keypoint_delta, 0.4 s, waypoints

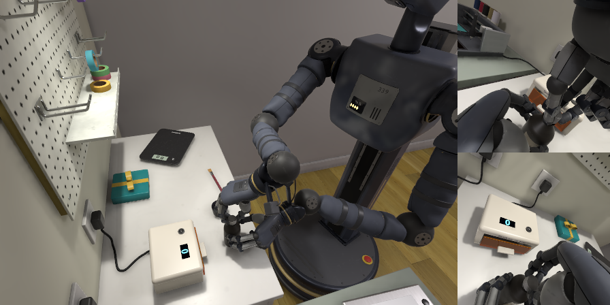R 27 584 430, 0 100 0, -99 0 16, 12, tips 8 34 123, 24 61 125, 4 62 125, -10 43 56, -22 42 51. L 33 634 428, -86 44 26, 29 0 96, 40, tips 15 -20 124, 24 -75 125, 7 -75 126, -10 -43 56, -22 -42 51. Camera 690, 2 63 77, 100 -3 0

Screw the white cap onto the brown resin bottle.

R500501499488501499513501501t518532485i497485494m501484493r500500500l500500500 L500501500496499484505499512t503471491i498516496m499516495r500501500l500500500
